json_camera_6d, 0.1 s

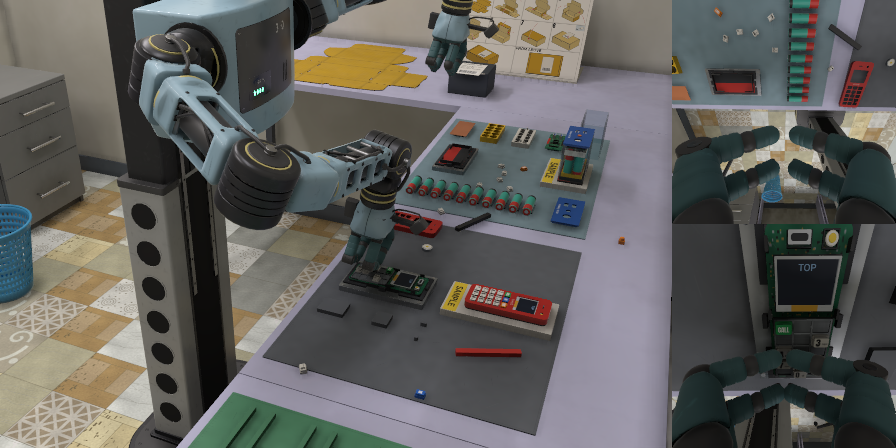R 53 76 1270, -12 85 51, -39 44 -81, 3, tips 19 -9 109, 19 10 109, -19 7 108, -19 -7 108. L 223 -308 1500, -11 85 51, -39 44 -81, 7, tips 19 12 109, 19 -12 109, -19 -12 109, -19 12 109. Base. Camera 1492, 0 -88 -48
{"right": {"position": [0.053, 0.076, 1.270], "rotation": [0.913, 0.295, -0.283, -0.392, 0.435, -0.810], "gripper": 0.003, "thumb": [0.019, -0.009, 0.109], "index": [0.019, 0.010, 0.109], "middle": [-0.019, 0.007, 0.108], "ring": [-0.019, -0.007, 0.108]}, "left": {"position": [0.223, -0.308, 1.500], "rotation": [0.914, 0.290, -0.282, -0.389, 0.436, -0.811], "gripper": 0.007, "thumb": [0.019, 0.012, 0.109], "index": [0.019, -0.012, 0.109], "middle": [-0.019, -0.012, 0.109], "ring": [-0.019, 0.012, 0.109]}, "base": [0.000, 0.000, 0.000]}

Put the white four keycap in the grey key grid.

{"right": {"position": [0.053, 0.074, 1.268], "rotation": [0.913, 0.295, -0.283, -0.392, 0.435, -0.810], "gripper": 0.008, "thumb": [0.019, -0.012, 0.109], "index": [0.019, 0.013, 0.109], "middle": [-0.019, 0.011, 0.108], "ring": [-0.019, -0.010, 0.108]}, "left": {"position": [0.223, -0.308, 1.500], "rotation": [0.914, 0.290, -0.282, -0.389, 0.436, -0.811], "gripper": 0.007, "thumb": [0.019, 0.012, 0.109], "index": [0.019, -0.012, 0.109], "middle": [-0.019, -0.012, 0.109], "ring": [-0.019, 0.012, 0.109]}, "base": [0.000, 0.000, 0.000]}
